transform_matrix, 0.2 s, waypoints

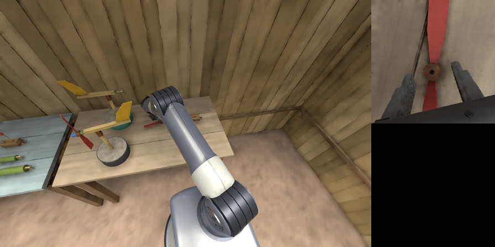R 681 174 39, 25 -22 -94, -85 -52 -11, 51. Base. Head -12 52. Camera 16 139 809, 61 -13 -78, -20 -98 0
matrix: 0.463 -0.849 0.254 0.681 -0.828 -0.516 -0.217 0.174 0.316 -0.109 -0.943 0.039; gripper: 0.051
base: 0.000 0.000 0.000
head: -0.204 0.901

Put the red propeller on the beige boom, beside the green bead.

matrix: 0.459 -0.852 0.252 0.682 -0.830 -0.513 -0.219 0.175 0.316 -0.109 -0.943 0.037
